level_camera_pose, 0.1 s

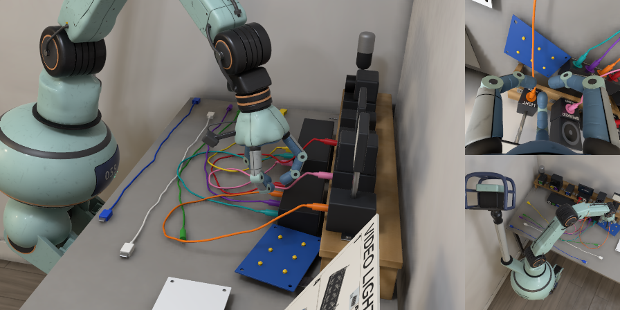R 92 512 899, 27 95 -14, 41 2 91, 22, tips 0 -19 133, 16 10 133, -17 10 132. Base. Camera 652, 1 45 89, 100 -3 0
R523628475527595486541502591022t500500500i500500500m500500500 B500500500

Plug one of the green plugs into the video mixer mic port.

R512630479517597483564502577022t500500501
